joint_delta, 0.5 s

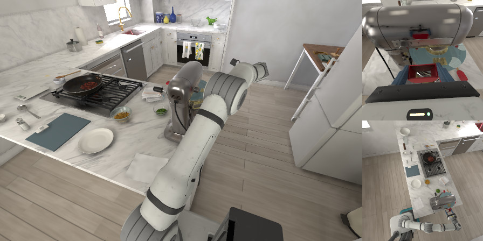R joints 108 47 60 53 93 64, 38 -659 310, 83 -3 -55, 0 -100 4, 70. Torso joints 608. Base. Head -70 42. Camera -48 71 731, 25 -70 -67, -94 -34 0

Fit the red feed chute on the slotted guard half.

R487604304514540579490 B500500500 E501500
